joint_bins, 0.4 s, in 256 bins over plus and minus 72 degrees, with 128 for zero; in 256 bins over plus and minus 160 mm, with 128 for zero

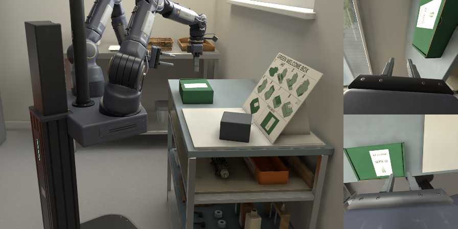R joints -49 63 -48 63 23 74 43, 556 14 177, 0 0 -100, -53 -85 0, 36. L joints 7 37 -21 116 125 62 102, 576 241 175, 88 -43 -19, -16 11 -98, 36. Torso joints 584. Base. Camera -540 -1325 554, 55 77 -34, 82 -58 2

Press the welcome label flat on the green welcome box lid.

done
